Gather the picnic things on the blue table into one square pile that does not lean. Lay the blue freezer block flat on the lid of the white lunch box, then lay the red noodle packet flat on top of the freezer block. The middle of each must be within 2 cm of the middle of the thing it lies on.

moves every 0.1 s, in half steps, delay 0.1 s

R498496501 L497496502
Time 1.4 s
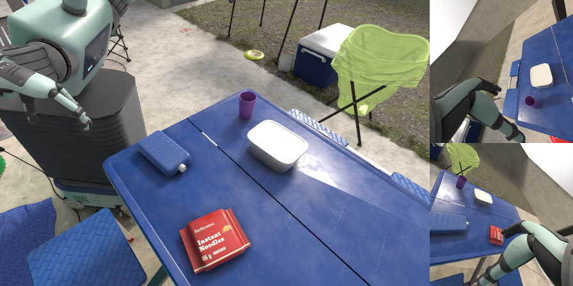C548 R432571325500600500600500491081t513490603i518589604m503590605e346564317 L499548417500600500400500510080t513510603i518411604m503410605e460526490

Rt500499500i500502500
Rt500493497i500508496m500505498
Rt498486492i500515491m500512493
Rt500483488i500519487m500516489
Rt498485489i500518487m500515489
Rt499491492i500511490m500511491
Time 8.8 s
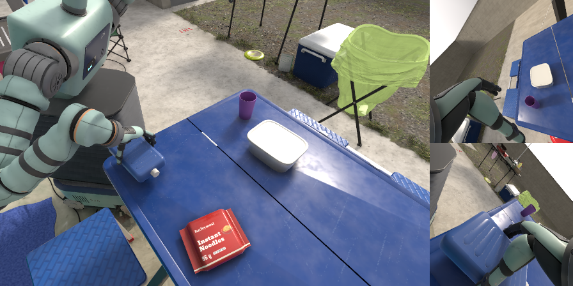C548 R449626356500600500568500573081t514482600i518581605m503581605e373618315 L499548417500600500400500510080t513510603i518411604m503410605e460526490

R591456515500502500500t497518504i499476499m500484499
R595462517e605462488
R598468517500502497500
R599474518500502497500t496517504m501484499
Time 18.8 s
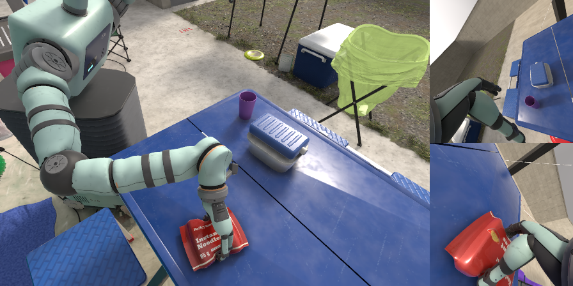C548 R502640299476597489543500410078t513489603i518580605m504580605e427597316 L499548417500600500400500510080t513510603i518411604m503410605e460526490

Rt500505502i500491501m500495500
Rt500506502i500490500m500494499
R497494502i500490500m500493500
R497482502
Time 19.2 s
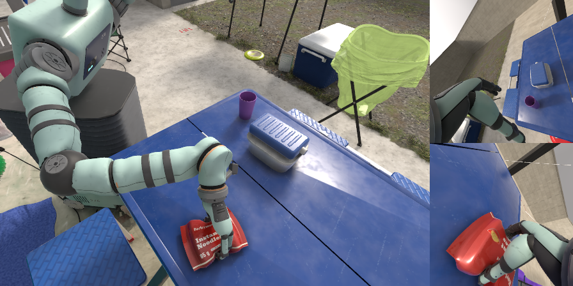C548 R502640299476597489543500410070t513494604i517575605m504577605e427597316 L499548417500600500400500510080t513510603i518411604m503410605e460526490

R498464504500498500500
R503444510500494500500t500506501i500495500m499497500
R507432518500486500500
R513432526500476500500
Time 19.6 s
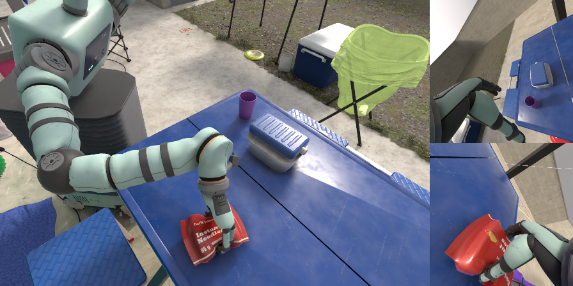C548 R503631301477597488546500411065t513496605i517572605m504575605e427594315 L499548417500600500400500510080t513510603i518411604m503410605e460526490

R519438533500468500500t500505501i500496500m500497500
R523448538500462500500i500496500
R524456543500462500500t499505501
R525462544500462500500
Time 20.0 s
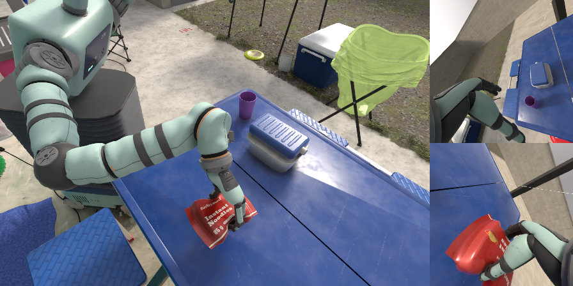C548 R507620307480596483567500425063t513496605i517571605m504573605e428590315 L499548417500600500400500510080t513510603i518411604m503410605e460526490

R526466546502462499500i500496500
R527470547502462499500t500505501
R529472549499462498500
R529476549499462498500
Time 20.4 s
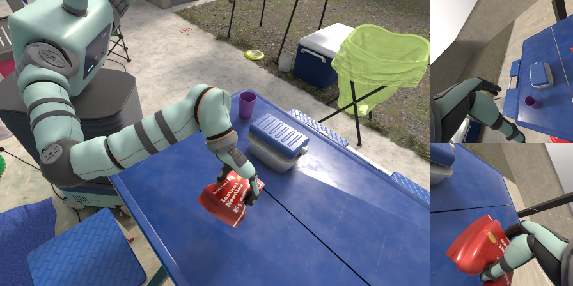C548 R514613317486597478585500448062t513497605i517570605m504573605e430589316 L499548417500600500400500510080t513510603i518411604m503410605e460526490

R528478552500460500500
R530480550500460500500
R530482550502462499500
R529482549502462499500
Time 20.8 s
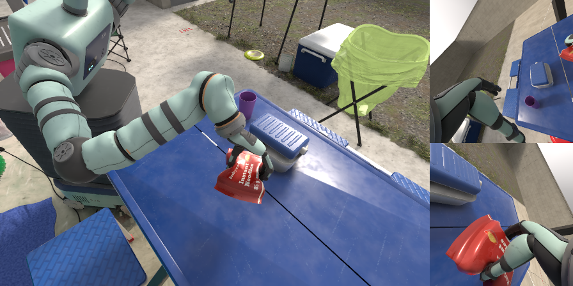C548 R521610328493596474597500475062t513497605i517570605m504573606e434590319 L499548417500600500400500510080t513510603i518411604m503410605e460526490

R528484552500462500500
R528486552500462500500
R530490550500462500500
R530490550502462499500
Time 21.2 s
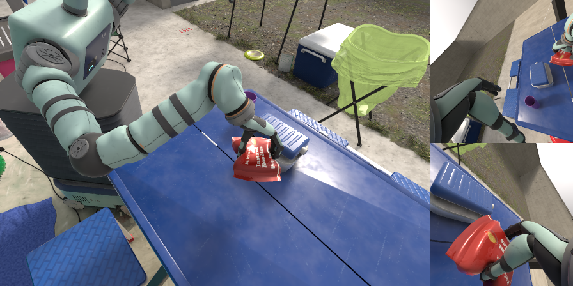C548 R528607338501597474600500504061t513497605i517570605m504573606e440591323 L499548417500600500400500510080t513510603i518411604m503410605e460526490

R530490550502462499500
R530492550499462498500
R530494550499462498500
R530494550500462500500
